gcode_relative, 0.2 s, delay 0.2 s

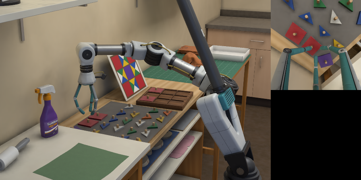R 743 66 841, -1 0 -100, -17 99 0, 35, tips 0 -24 199, 21 12 200, -21 12 199. Base. Camera -256 1702 1590, 40 -86 -32, -91 -42 0

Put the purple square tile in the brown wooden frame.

G91 G1 X8.3 Y26.3 Z-13.5 A-0.2 B0.0 C0.0 S35.3
